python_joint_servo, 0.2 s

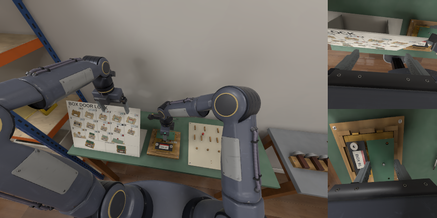R joints -29 55 7 92 -29 49 -34, 435 56 932, 0 0 -100, 100 -1 0, 56. L joints 1 6 0 97 -21 77 3, 404 300 1152, 0 0 -100, 0 -100 0, 110. Torso joints 577. Base. Camera 51 13 1590, 66 10 -74, 14 -99 0
right.servo_j([-0.511, 0.953, 0.114, 1.600, -0.515, 0.862, -0.586])
right.gripper.move(0.056)
left.servo_j([0.019, 0.112, 0.000, 1.685, -0.358, 1.352, 0.061])
left.gripper.move(0.110)
torso.move(0.577)
base.move(0.000, 0.000, 0.000)

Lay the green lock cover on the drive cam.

right.servo_j([-0.511, 0.954, 0.114, 1.599, -0.515, 0.863, -0.587])
right.gripper.move(0.066)
